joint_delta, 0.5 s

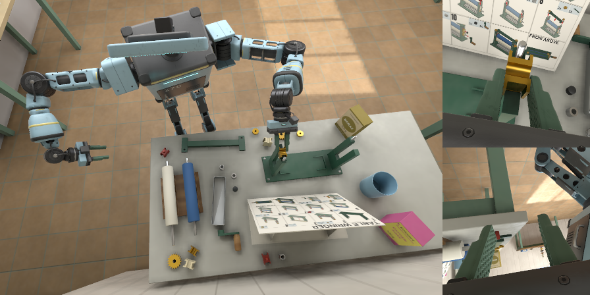R joints 62 107 -66 99 -29 79 -121, 279 -485 935, -5 77 -64, -100 -7 0, 49. L joints 124 59 -83 103 -109 59 34, 641 285 1120, 74 -21 -64, -27 -96 -1, 26. Torso joints 418. Base. Camera 867 -54 1962, -36 12 -93, 36 93 -2

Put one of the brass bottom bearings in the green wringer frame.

L466510493518465472519474 B500500500
